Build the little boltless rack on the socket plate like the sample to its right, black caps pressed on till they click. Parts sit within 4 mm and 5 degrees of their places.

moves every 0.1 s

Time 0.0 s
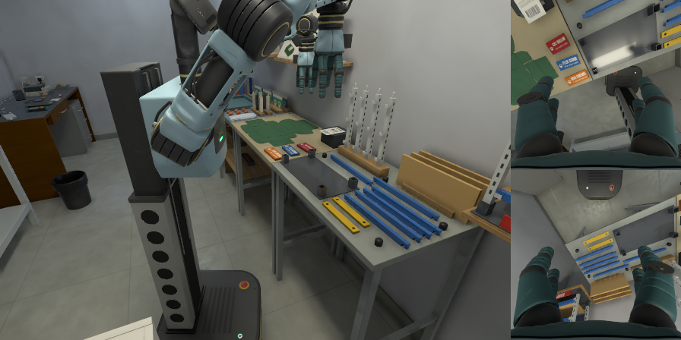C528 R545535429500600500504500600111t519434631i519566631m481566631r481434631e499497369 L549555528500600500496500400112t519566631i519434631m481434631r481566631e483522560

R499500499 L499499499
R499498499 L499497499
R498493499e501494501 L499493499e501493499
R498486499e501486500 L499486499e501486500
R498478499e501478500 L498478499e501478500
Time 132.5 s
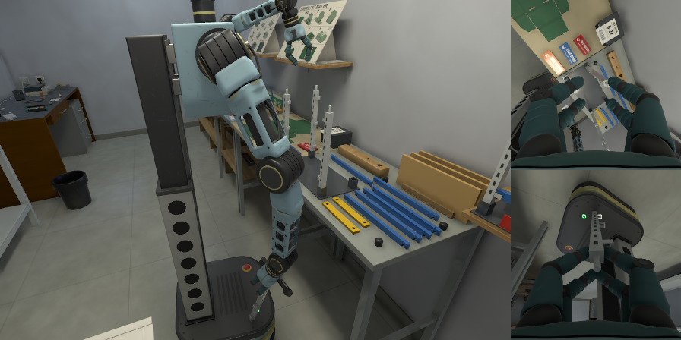C528 R498700411471590533425501434012t519487631i519515631m481505627r481495628e510575390 L548531550531595506594470484032t519524631i519476631m481476631r481523631e471501588

hold
hold
Rt500516493r500516491
hold
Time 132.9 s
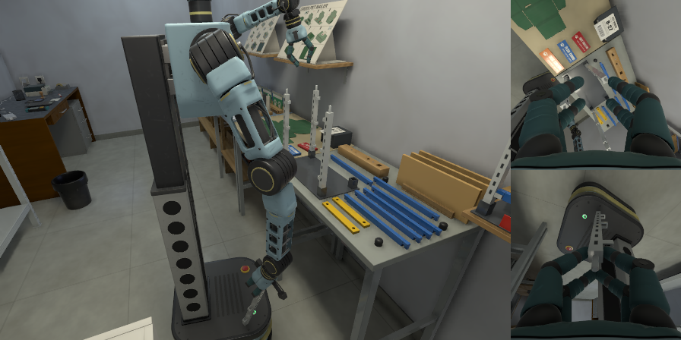C528 R496700410471590533424500435012t519486631i519514630m481505627r481495628e508575389 L551532549530595505594471482032t519524631i519476631m481476631r481523631e472501587

hold
hold
hold
hold
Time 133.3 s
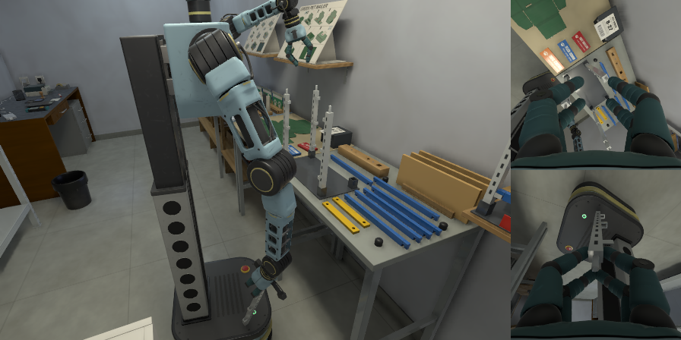C528 R496700410472590533424500435012t519486631i519514630m481505627r481495628e507575388 L549531548531595505594471482032t519524631i519476631m481476631r481523631e472501587

hold
hold
hold
R496498502501500501500
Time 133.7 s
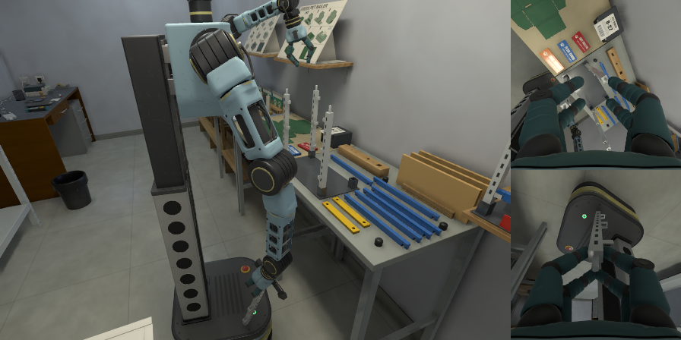C528 R496700410471590533424500435012t519486631i519514630m481505627r481495628e508575388 L550532549530595505594471482032t519524631i519476631m481476631r481523631e472501587

R494497504502500501500
R492496507503500502500
R490496508503500503500
R487495511504500503500e496501496
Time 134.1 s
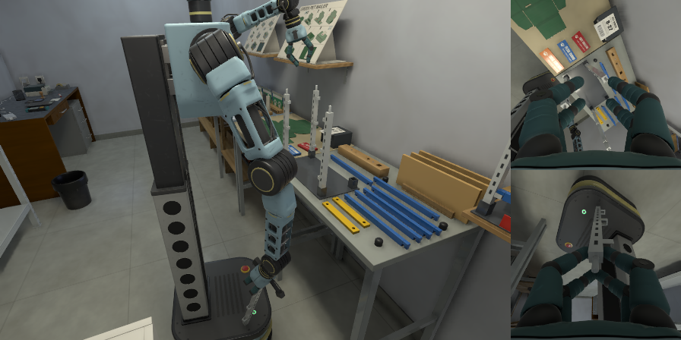C528 R494699412470588535424500435012t519486631i519514630m481505627r481495628e508575388 L550532549530595505594471482032t519524631i519476631m481476631r481523631e472501587

R485494513505500504500e494501495
R483494514506500504500e493502495
R482494516506500505500e493503497
R481495516506500505500
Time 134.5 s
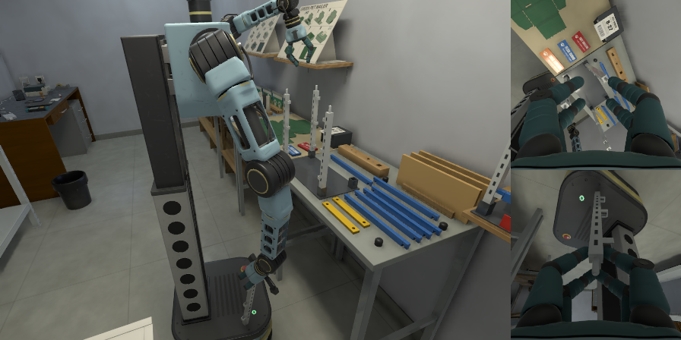C528 R488698417466585540424500435012t519486631i519514630m481505627r481495628e506575387 L550532549530595505594471482032t519524631i519476631m481476631r481523631e472501587

R482495516506500505500
R483493515505500504500
R484490514505500504500
R487486512504500503500
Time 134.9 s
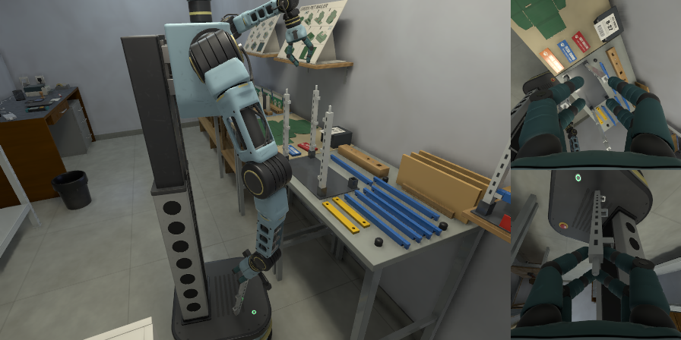C528 R483696422462581545424500435012t519486631i519514630m481505627r481495628e504576386 L550532549530595505594471482032t519524631i519476631m481476631r481523631e472501587

R492482509504501503500
R499479505
R508477502503502502500
R518475499502503502500
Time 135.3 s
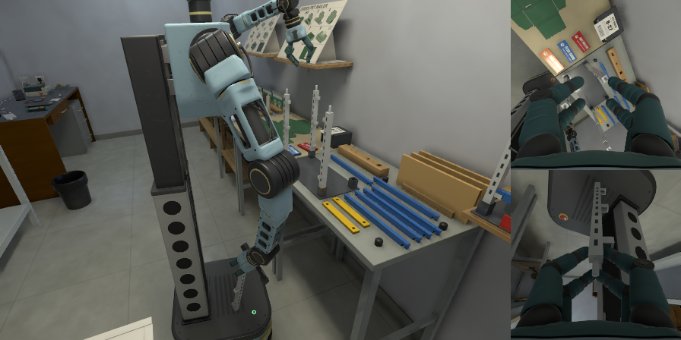C528 R482689425460578548423501436012t519486631i519514630m481505627r481495628e508572381 L550532549530595505594471482032t519524631i519476631m481476631r481523631e472501587

R527474496502504502500
R535472493501504501500
R541469492501504501500
R547466491
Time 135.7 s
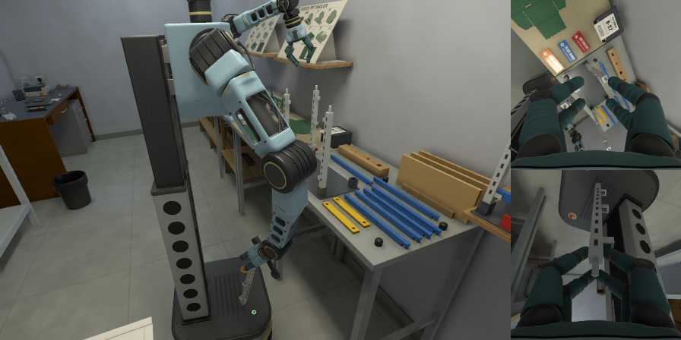C528 R492680423462577551420500440012t519486631i519514630m481505627r481495628e516564375 L550532549530595505594471482032t519524631i519476631m481476631r481523631e472501587

R550463490501502500500e523467481
R549460490500500499500e519465479
R545455491500498499500e515463477
R540450494500494499500e513460478
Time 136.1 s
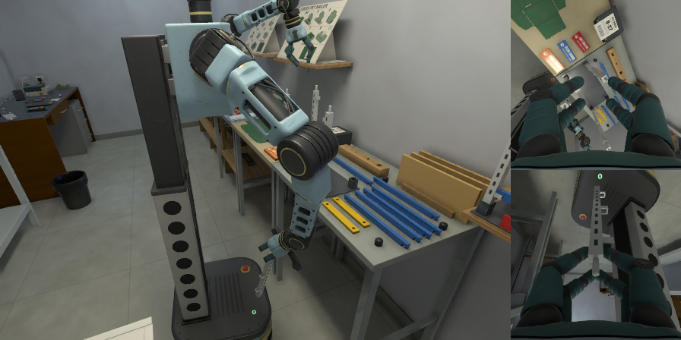C528 R509667420463577551420501440012t519486631i519514630m481505627r481495628e524552368 L550532549530595505594471482032t519524631i519476631m481476631r481523631e472501587

R535445495500492499500e511457478
R529440497499489499500e506457477
R524436498499487499500e499459475
R519433499499485498500e492463474
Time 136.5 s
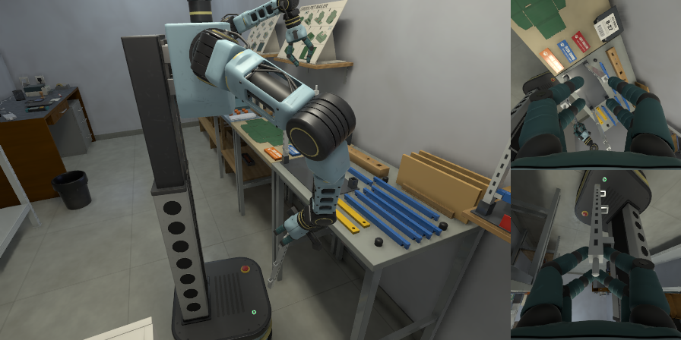C528 R520648419459578546427502432012t519486631i519514630m481505627r481495628e526537360 L550532549530595505594471482032t519524631i519476631m481476631r481523631e472501587

R515431499499483498500e486469474
R513430500499482498500e484474477
R513430500499482498500e486477482
R513430500498482498500
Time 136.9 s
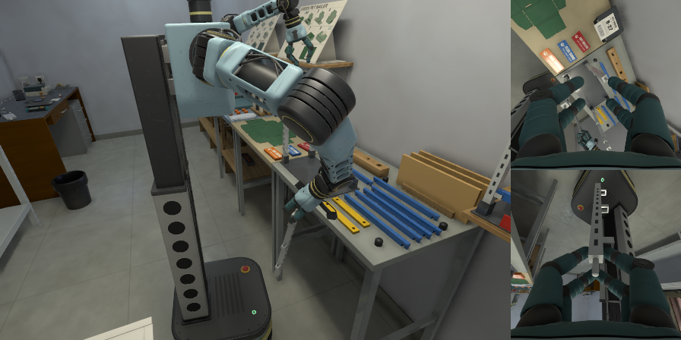C528 R525625418453580537441503419012t519486631i519514630m481505627r481495628e521527352 L550531549530595505594471482032t519524631i519476631m481476631r481523631e472501587

R512429500498482499500 L499500500
R511429501498482499500
R510429501499483499500
R510429501499484498500
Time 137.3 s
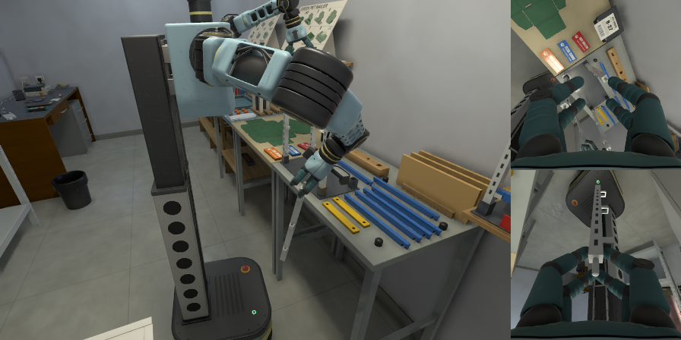C528 R529601418450583525458502409012t519486631i519514630m481505627r481495628e518519349 L550532549530595505594471482032t519524631i519476631m481476631r481523631e472501587

R509429502498486498500
R509429503497491497500e502479501 Le501501500
R508429505495496496500
R507432506495502494500
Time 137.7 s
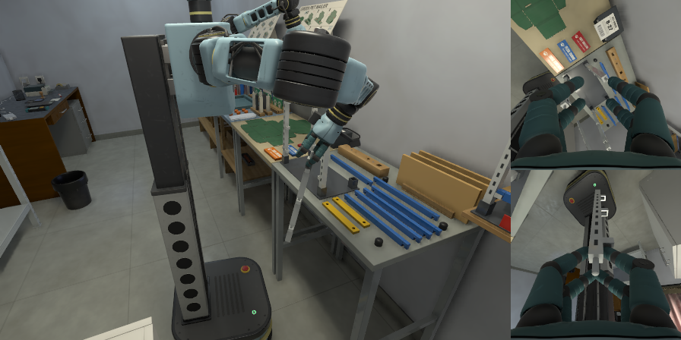C528 R533578419451586516469500405012t519486631i519514630m481505627r481495628e518513348 L550532549530595505594471482032t519524631i519476631m481476631r481523631e472502587

R505437508494507493500
R504442508494513492500
R504447510493518492500
R504453512493523491500
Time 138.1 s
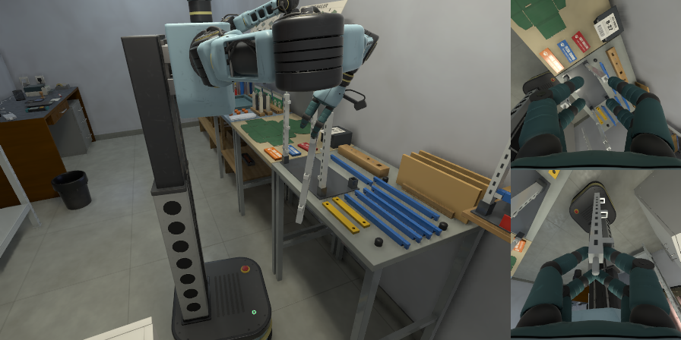C528 R535558421462591515457497410012t519486631i519514630m481505627r481495628e516507348 L550532549530595505594471482032t519524631i519476631m481476631r481523631e472502587

R506459513493527491500
R508466515494531491500e501483504
R511472516494533491500
R515477517495534492500
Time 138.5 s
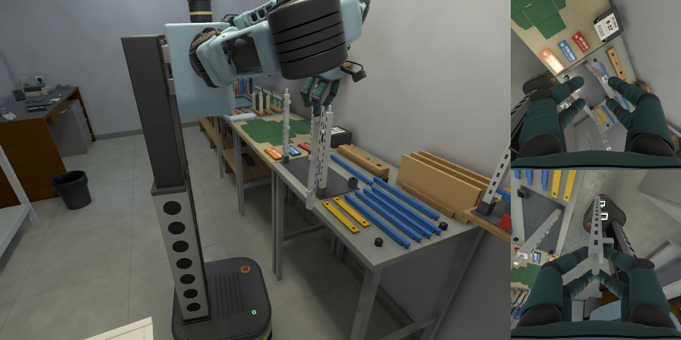C528 R539546426478596517429497430012t519486631i519514630m481505627r481495628e517502349 L550532549530595505594471482032t519524631i519476631m481476631r481523631e472502587

R519481519496535493500
R524485520498535495500
R529488521499536495500
R533490522500536496500
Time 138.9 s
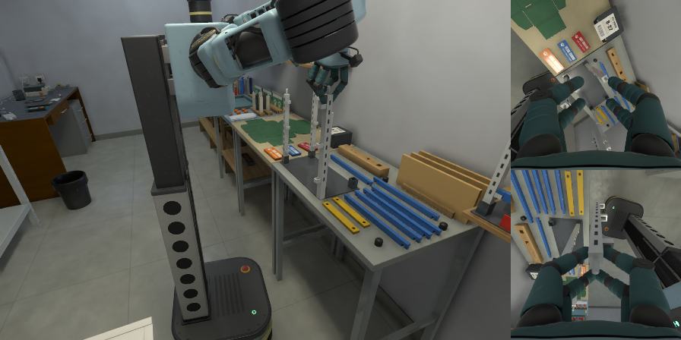C528 R547541433492598519407500463012t519486631i519514630m481505627r481495628e521497353 L550532549530595505594471482032t519524631i519476631m481476631r481523631e472502587

R535493523501536497500
R537495524502536497500e516485521
R539497524503536497500
R541497524503536498500
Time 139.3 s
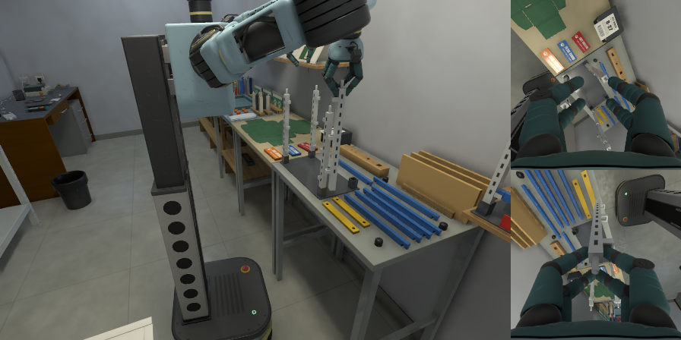C528 R558539440502598521400503499012t519486631i519514630m481505627r481495628e526493360 L550532549530595505594471482032t519524631i519476631m481476631r481523631e472502587

R541498524504536498500
R542499524504536498500
R542499524504536498500
R543499524504536498500
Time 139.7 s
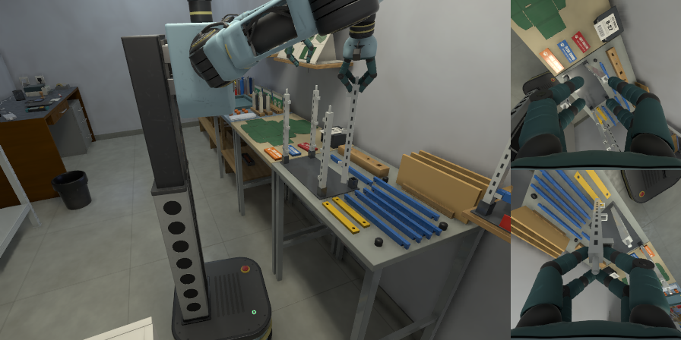C528 R575538449514597521411503545012t519486631i519514630m481505627r481495628e532489369 L550532549530595505594471482032t519524631i519476631m481476631r481523631e472502587

R543500524503536498500
R541502527503536499500e516490543
R538504528502535500500
R530509529501530502500i501474486
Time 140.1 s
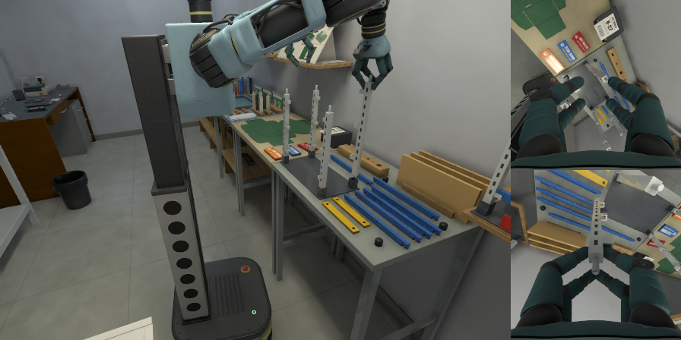C528 R589539458522596516436502577012t519486631i519514630m481505627r481495628e538486383 L550532549530595505594471482032t519524631i519476631m481476631r481523631e472502587

R522513528499525504500i501474486
R515515526499521505500i501474486
R511514524499517505500i501474486
R506514520498513505500i501474486
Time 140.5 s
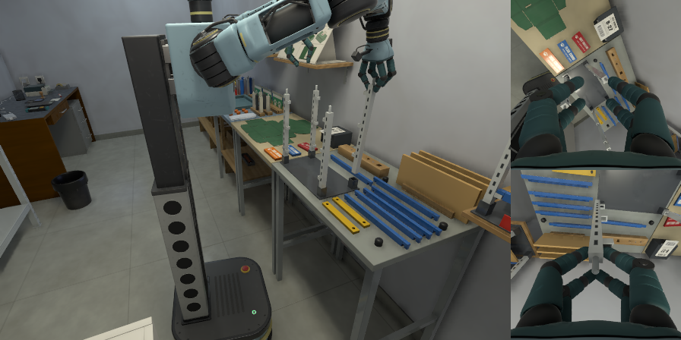C528 R596544467520597509459500591012t519486631i519514630m481505627r481495628e542488398 L550532549530595505594471482032t519524631i519476631m481476631r481523631e472502587

R500514517498508505500i501474486
R495514513498504505500i501474486
R492513509498502505500i501474486
R493509505t500516494i501474486r500515491
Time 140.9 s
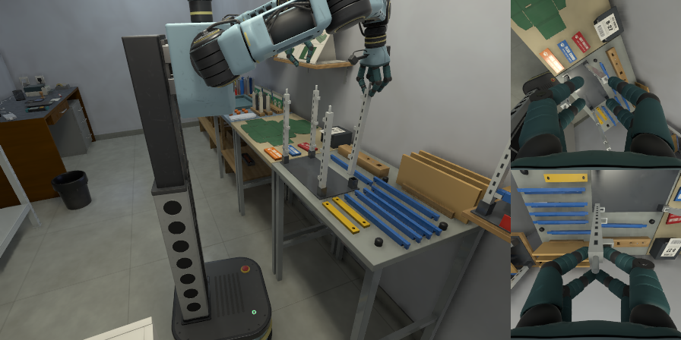C528 R595549472515599505465500594012t519486631i519514630m481505627r481495628e543490406 L550532549530595505594471482032t519524631i519476631m481476631r481523631e472502587

R495504502500500502500i501474486
Ri501474486
Rt500515493i501475486m500488493
Rt500514494i501476487m500489494r500513492
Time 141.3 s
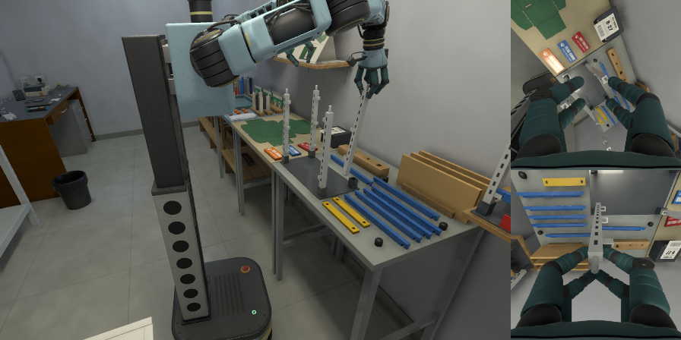C528 R595550473513599505465500594012t519486631i519514630m481505627r481495628e544491407 L550532549530595505594471482032t519524631i519476631m481476631r481523631e472502587

Rt500513495i501478489m500491496r500512494
Ri501478489r500511494
Ri501478489
R498498497i502479489
